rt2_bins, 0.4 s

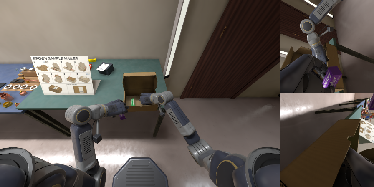R 553 -48 804, 70 -10 -71, -7 98 -21, 22, tips 15 26 124, 20 64 126, 5 62 125, -13 57 122, -27 59 109. L 385 109 901, 42 1 -91, -31 94 -14, 21, tips 14 -27 124, 21 -63 126, 4 -63 125, -12 -57 122, -27 -59 109. Base. Head 0 49. Camera 111 0 1381, 66 0 -75, 0 -100 0

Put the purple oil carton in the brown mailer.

0 128 128 127 128 128 128 187 127 119 130 128 135 130 128 133 130 128 130 128 128 130 128 128 128 128 128 128 128 239 128 128 128 128 128 128 128 128 128 128 128 128 128 128 128 128 128 128 128 128
